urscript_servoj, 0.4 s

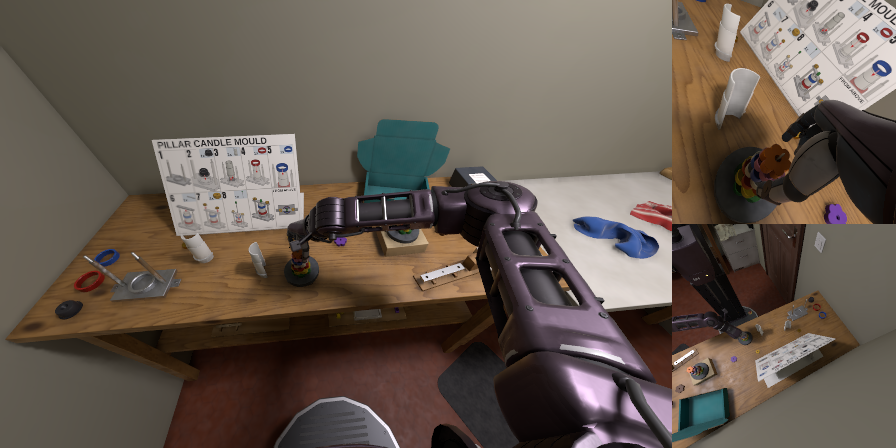R joints 86 26 -101 104 -124 48 -117, 493 59 102, -10 15 -98, 85 53 0, 35, tips 13 7 105, 12 71 106, 5 37 61, -9 34 52, -18 33 48. Torso joints 689. Base. Camera 131 -9 571, 69 -6 -72, -9 -100 0
servoj([1.4926, 0.4597, -1.7677, 1.8197, -2.1700, 0.8435, -2.0418])
rq_move(146)
set_thumb([0.013, 0.007, 0.105])
set_index([0.012, 0.071, 0.106])
set_middle([0.005, 0.037, 0.061])
set_ring([-0.009, 0.034, 0.052])
set_little([-0.018, 0.033, 0.048])
set_torso([0.689])
set_base([0.000, 0.000, 0.0000])

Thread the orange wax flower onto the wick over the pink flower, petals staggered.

servoj([1.5838, 0.4879, -1.7284, 1.8872, -2.0689, 0.9051, -2.0522])
set_thumb([0.013, 0.006, 0.105])
set_index([0.012, 0.072, 0.106])
set_middle([0.005, 0.037, 0.062])
set_ring([-0.009, 0.035, 0.054])
set_little([-0.018, 0.033, 0.049])
set_base([0.000, 0.000, 0.0001])
